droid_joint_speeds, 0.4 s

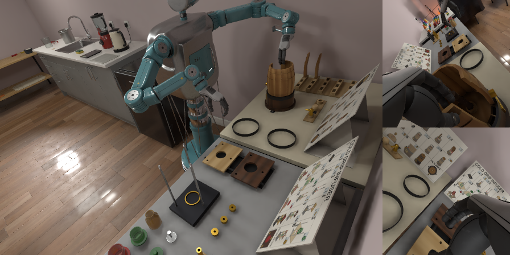R joints 32 65 -34 138 38 -83 57, 412 -271 962, 0 0 -100, 100 0 0, 59, tips 15 10 124, 24 84 125, 6 84 125. L joints 98 53 -97 86 120 -59 -52, 522 228 1008, -1 0 -100, -24 97 0, 18, tips 15 -30 124, 24 -63 125, 6 -63 126. Torso joints 327. Base. Camera 983 -973 1575, -60 53 -60, 76 62 -21

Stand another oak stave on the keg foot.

[0.03, 0.00, 0.01, 0.02, 0.03, -0.03, 0.00, 0.38, 0.000, 0.000, 0.000, 0.000, 0.000, 0.000, 0.000, 0.000, 0.000, 0.28, 0.12, -0.11, -0.07, 0.01, -0.03, 0.28, 0.81, 0.000, 0.000, 0.000, 0.000, 0.000, 0.000, 0.000, 0.000, 0.000, -0.009, 0.000, 0.000, 0.000]
